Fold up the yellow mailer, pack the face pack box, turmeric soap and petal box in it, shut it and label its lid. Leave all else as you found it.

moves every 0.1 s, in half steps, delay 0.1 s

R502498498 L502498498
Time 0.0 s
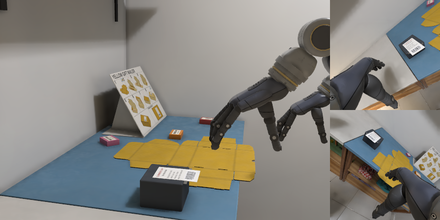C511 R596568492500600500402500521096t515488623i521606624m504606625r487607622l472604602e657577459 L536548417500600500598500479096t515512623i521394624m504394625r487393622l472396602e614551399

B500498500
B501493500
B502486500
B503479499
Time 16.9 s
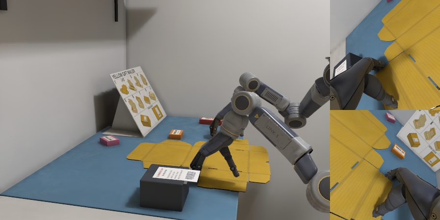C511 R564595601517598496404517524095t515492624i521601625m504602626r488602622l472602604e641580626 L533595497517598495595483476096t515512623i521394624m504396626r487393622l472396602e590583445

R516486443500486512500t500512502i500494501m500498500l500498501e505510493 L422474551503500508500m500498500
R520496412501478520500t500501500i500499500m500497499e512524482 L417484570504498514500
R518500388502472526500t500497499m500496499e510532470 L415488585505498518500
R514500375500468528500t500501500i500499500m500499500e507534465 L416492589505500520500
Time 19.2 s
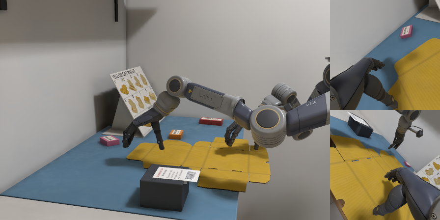C511 R569593554480598496404480482090t515494624i521599626m504600625r488600622l472600605e643592614 L481587533497600501597503475096t516513623i521394624m504395626r487393622l472396602e567556477

Lt514518490i502515504m499514501r497515503l496513506
Lt514510492i503515503m499515499r496515501l497513505
Lt514504495i502515502m499515498r498515500l498514504
Li500515501m500515498r500515499l499514503
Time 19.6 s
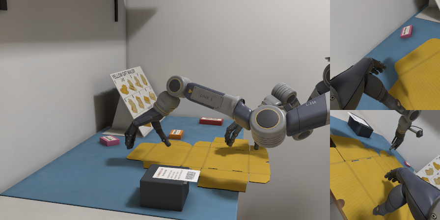C511 R569593554480598496404480482090t515494624i521599626m504600625r488600622l472600605e643592614 L481587533497600501597503475096t536532612i524410628m503415626r484413624l468413610e567556477

Lt510500497i499515500m501513497r502514498l500514502
Lt512500497i499515499m501512498r502514497l501513501
Lt511500497i499515498m501511498r502514497l503513500
Lt509501496i499515497m500510498r502513496l503510499
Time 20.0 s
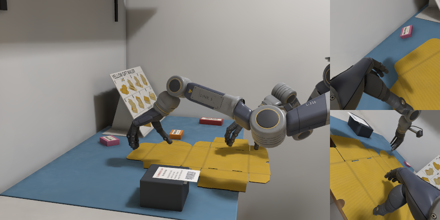C511 R569593554480598496404480482090t515494624i521599626m504600625r488600622l472600605e643592614 L481587533497600501597503475083t552528611i523429628m504432623r486432622l468431613e567556477

Lt513504491i498514496m500510497r502513495l503507499
Lt513503491i498514495m500510497r502512495l502505499
R502502498 L498500500t514500492i499512495m501510497r501511496l502505499
R504518497 L477506507t509499495i499510496m501509497r501510496l502504499
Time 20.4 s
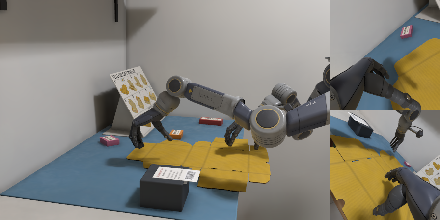C511 R569593554480598496404480482090t515494624i521599626m504600625r488600622l472600605e643592614 L480587533497600501597503475069t567530603i521448623m504445620r488448616l471441611e566555478

R507532495500502500500 L456514514500502500500i500506496m501509497l502503499
R506532497 L464524513t502501498i500504497l501502499
R504526497 L483534507
R502514498 L492542501l501501499
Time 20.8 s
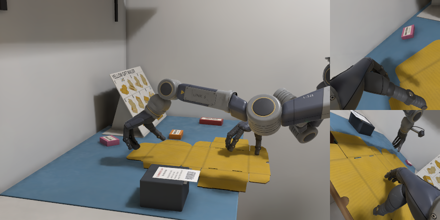C511 R570599553480598496404480483090t515494624i521599626m504600625r488600622l472600605e649595611 L473592536498600500597502474057t574528599i521457618m505455617r489456613l473445610e566549487

R502504498 L500544500500500502500l501502499
L510530497l501502498
L517514493l501502498
R502500500500500502500t500501501 L529506490l501502498
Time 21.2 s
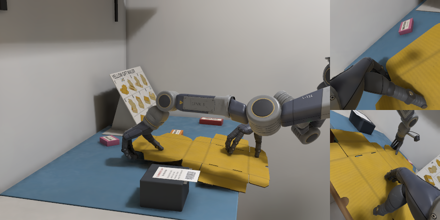C511 R570600553480598496404480483090t515494624i521599626m504600625r488600622l472600605e650595611 L473600536497600500597503474056t575527599i521457618m505456616r489456613l474447608e567553486

L539502490t499503498l501503498
R500490498500500500500 L535500491t499504498l501503498e507530463
R500482498501500496500 L527500492t499503498l501503497e504516473
R495486495504500485500 L516500496l501503497
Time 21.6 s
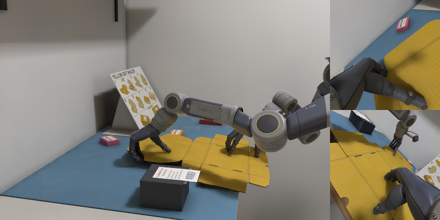C511 R570599553481598496404480482089t515495625i521599626m504600625r488600622l472600605e647594612 L480600534497600500597503475057t574528599i521457618m505456616r489456613l476451606e569561477

R490494489508502475500t500500499 Lt500501499i499500500l501502498
R488498486510500468500
R490500485510500468500 L502496500
R495506491507500479500t500499500 L506486499501502504500
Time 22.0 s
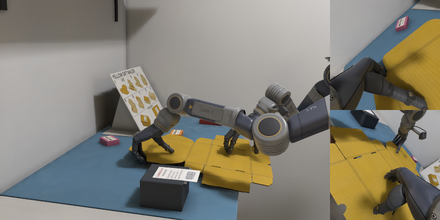C511 R568598551501600502402501482089t515495624i521599626m504600625r488600622l472600605e628586611 L481601534497600500597503475059t574530598i520457618m505456616r489456613l477453603e569561477

R499516494503500492500 L510472499504502512500i501500500
R502522498 L516452498505502520500i501501499
R504524499 L524432499508504527500
R504524499501500496500 L532424495510508529500i500503498
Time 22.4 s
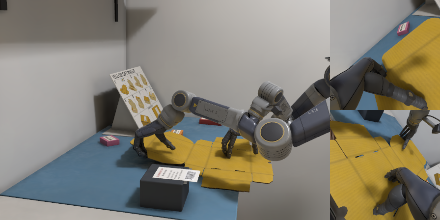C511 R567599550506600504402506483089t515494624i521599626m503599624r488600622l472600605e627586610 L483592533486599503595515473059t574530598i521456618m505456616r489456613l477453603e571566470

L539424492510510527500i499504497
Rm501501502 L551424489508512525500i499506497e521526451
Ri501501499 L563426485507516523500i499507496e523526448
L574432481509518523500i500507497e531530449
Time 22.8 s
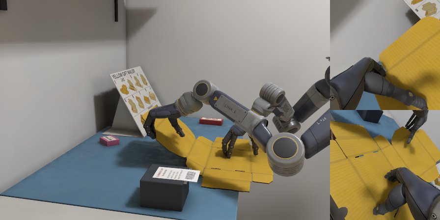C511 R567600550504600504402504483089t515494624i521598626m503598624r488600622l472600605e628587610 L492575531465593512587537468059t574530598i520456618m505456616r489456613l477453603e576572459

Rm501502502 L582442480509520521500i499507497
L588456479508524517500i499505499
Ri500501500m501503502 L587470475508524515500i500501500
L583486476508524511500i500496502
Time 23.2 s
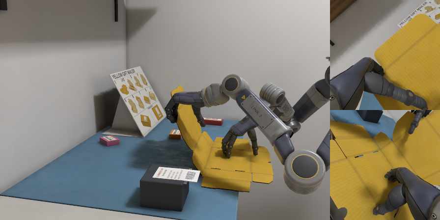C511 R567600550504600505402504483089t515494624i522599625m504598624r488600622l472600605e628587610 L510563527455585525574552458056t574530598i520462616m505456616r489456613l477453603e587581448

Ri500500501 L576498477505524509500i501492503e559536463
Rm501504503 L566502480505522507500i499493502e556530468
L556504482505518505500i499494500e551526477
Ri499499500 L535502489502510502500i499499498
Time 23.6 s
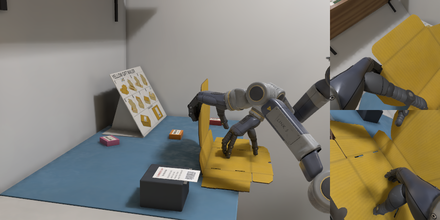C511 R567600550504600505402504483089t515494624i521600626m504598625r488600622l472600605e627587610 L526561523454580537562559449061t574530598i520452620m505456616r489456613l477453603e600589442

Rm501505502 Li501505497
Li501509497
Li501507499
Rm501506502 Li500507499
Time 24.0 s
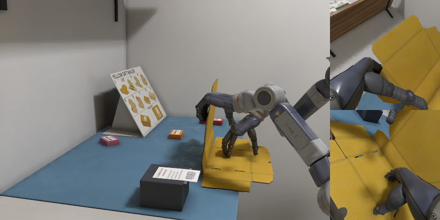C511 R567600550503600505402504483089t515494624i521599626m504598625r488600622l472600605e627587610 L529562522454580539561560448059t574530598i521455618m505456617r489456613l477453603e600589441

Li499506498
L500502498504500497500t482491516i500482507m499479507r498479507l496475507
Rm501507502 L499502492512498486500t450469527i498446505m499465509r499463509l496467507
L500500486521494475500t447468523i499447503m499469507
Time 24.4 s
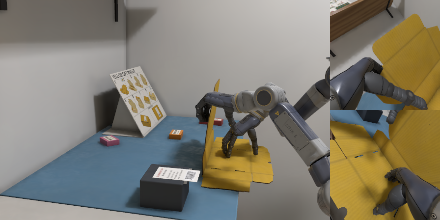C511 R567600550503600505402504483089t515494624i521599626m504598625r488600622l472600605e627587610 L529562522456580541562560449064t564525608i521447623m505445621r488445617l474440609e601590441

Rm501507501 L499500482524492470500t462473509i496460495l500486500
Rm501508501 L499502482526492470500t485486500i497480494m500490500r500491500l500491499
L500504484526492468500t495493500i500499500l500493499
L500506486526492468500t498497500i503515504m500496499
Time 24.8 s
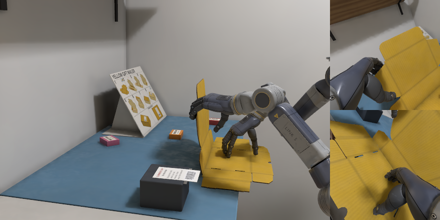C511 R567600550503600505402504483089t515494624i521599626m504598625r488600622l472600605e627587610 L530562518472579554578552464072t516493624i517396620m504417626r488418622l473416610e603591442

Rm501508501 L500510488526494470500i503519504
L503514490524494470500i501514503
L505518491524492470500i501509501m500501500
Rm501509501 L505520491526492470500i501507501
